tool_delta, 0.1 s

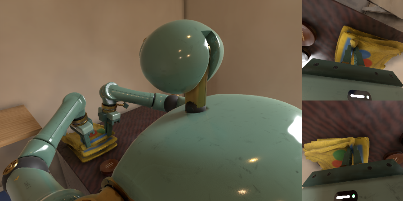R -235 422 729, -18 98 -1, 74 13 -65, 7. L -310 422 645, -2 98 18, -76 -13 63, 10. Base. Camera 487, -2 35 94, 100 6 0

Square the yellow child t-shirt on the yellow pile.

R500499498500500500499 L500501498500500500498
